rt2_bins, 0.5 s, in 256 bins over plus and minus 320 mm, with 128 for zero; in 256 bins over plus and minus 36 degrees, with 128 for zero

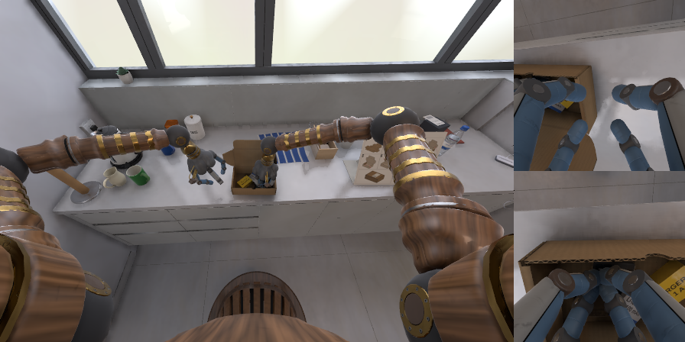R 642 -34 37, -3 8 -100, 71 70 3, 0, tips 0 -9 179, 10 0 180, 0 9 179, -10 0 179. L 610 201 147, 5 -31 -95, -64 72 -27, 52, tips 0 36 179, 36 0 179, 0 -36 179, -36 0 179. Base. Head 0 52. Camera 109 2 828, 62 0 -78, 0 -100 0

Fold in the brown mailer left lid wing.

0 128 128 128 128 128 128 255 128 128 128 128 128 128 128 128 128 128 128 128 137 139 135 95 118 108 208 128 125 128 125 128 128 128 131 128 130 128 128 128 128 128 128 128
